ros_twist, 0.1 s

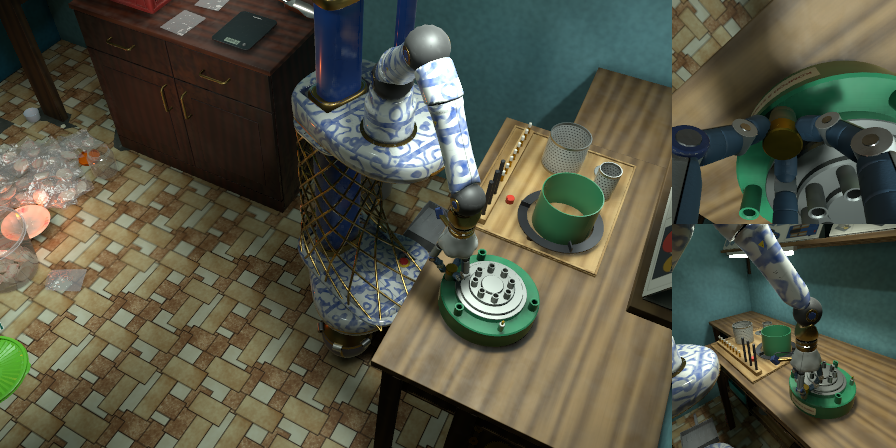R 479 -156 97, 0 0 -100, 70 71 0, 21, tips 0 -20 145, 16 9 146, -15 10 146. Base. Camera 1014 -939 1340, -51 40 -76, 62 78 0

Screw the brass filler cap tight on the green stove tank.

twist: {linear: {x: -0.005, y: 0.006, z: -0.001}, angular: {x: 0.01, y: 0.00, z: -1.90}}
gripper: {position: 0.007}
thumb: {thumb_x: 0.000, thumb_y: 0.000, thumb_z: 0.000}
index: {index_x: 0.000, index_y: 0.000, index_z: 0.000}
middle: {middle_x: 0.000, middle_y: 0.000, middle_z: 0.000}
cmd_vel: {linear: {x: 0.000, y: 0.000}, angular: {z: 0.00}}
